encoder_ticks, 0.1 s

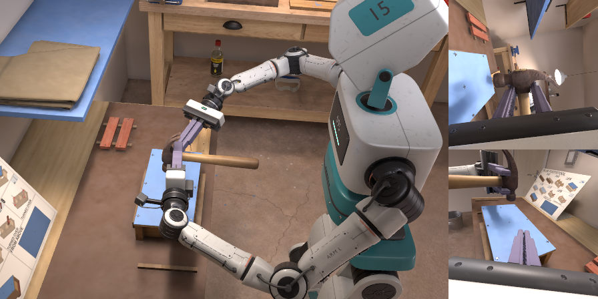R joints 50 58 -62 98 -58 28 -57, 572 -128 972, 48 80 -34, 86 -52 -1, 3. L joints 48 24 -38 72 127 -63 13, 564 -15 1063, 5 -100 0, -1 0 100, 33. Torso joints 370. Base. Camera 469 995 1974, -2 -75 -66, -100 -2 6
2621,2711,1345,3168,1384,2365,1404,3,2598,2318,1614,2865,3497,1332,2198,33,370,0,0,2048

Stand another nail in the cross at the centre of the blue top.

2670,2669,1282,3177,1300,2317,1500,0,2598,2320,1614,2868,3497,1333,2199,0,370,0,0,2048
